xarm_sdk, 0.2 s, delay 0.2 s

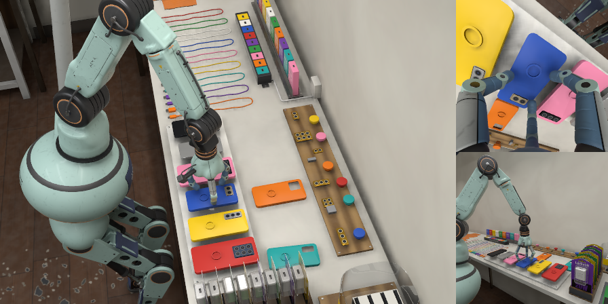R 283 -212 67, 0 0 -100, -4 100 0, 67, tips 0 -42 146, 35 21 146, -35 21 146. Base. Camera 210 -1424 1458, 8 69 -72, 98 -17 -6
arm.set_servo_cartesian([282.9, -211.7, 66.6, -180.0, 0.0, -177.6])
arm.set_gripper_position(398)
arm.move_thumb(0.0, -41.8, 146.3)
arm.move_index(35.4, 20.7, 146.4)
arm.move_middle(-35.4, 20.5, 146.3)
base.move(0.0, 0.0, 0.0)

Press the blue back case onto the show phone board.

arm.set_servo_cartesian([283.3, -211.8, 49.7, -180.0, 0.0, -177.6])
arm.set_gripper_position(407)
arm.move_thumb(0.0, -41.6, 146.5)
arm.move_index(37.0, 21.0, 146.7)
arm.move_middle(-36.9, 20.7, 146.5)
